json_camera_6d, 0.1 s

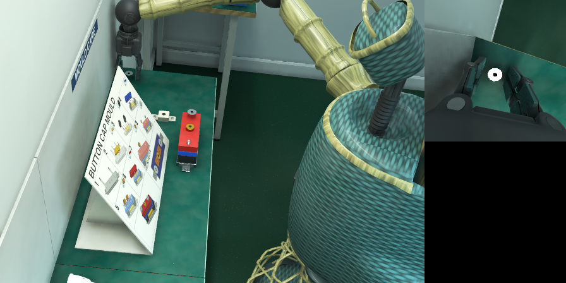R -291 -245 1823, -10 73 67, 99 9 5, 49. Camera 1099, 10 -73 -67
{"arm": {"position": [-0.291, -0.245, 1.823], "rotation": [0.023, -0.675, 0.738, 0.995, 0.090, 0.051], "gripper": 0.049}}

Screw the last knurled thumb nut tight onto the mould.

{"arm": {"position": [-0.290, -0.244, 1.823], "rotation": [0.023, -0.675, 0.738, 0.995, 0.091, 0.051], "gripper": 0.015}}
